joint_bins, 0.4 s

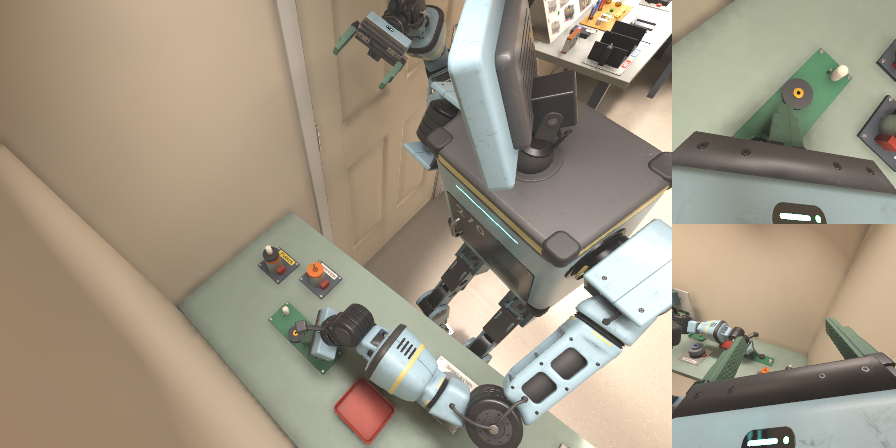R joints 132 137 -46 141 -33 53 -34, 192 -366 1364, 89 46 -7, 44 -79 44, 110. L joints 76 10 -75 86 -141 63 32, 550 -85 883, 45 -41 -79, -67 -74 0, 0. Torso joints 466. Camera 579 267 1841, -23 -53 -82, -86 50 -8

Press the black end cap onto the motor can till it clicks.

128 128 128 128 128 128 128 255 140 116 133 120 135 138 127 137 128
